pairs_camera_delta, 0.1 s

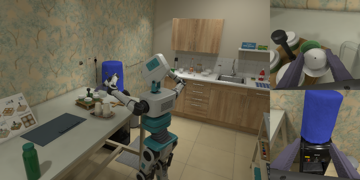R 112 -228 2366, -74 18 65, 60 -27 76, 74. L -414 -6 2079, -83 51 23, 6 -34 94, 55. Base. Camera 1920, 2 -94 -34

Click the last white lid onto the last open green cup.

R: position x=+0 y=+0 z=+0 | L: position x=-30 y=+7 z=-3 rotation rx=+0.1 ry=+0.2 rz=-0.5 grip=-10 | base forward=+0 left=+0 turn_left=+0.0
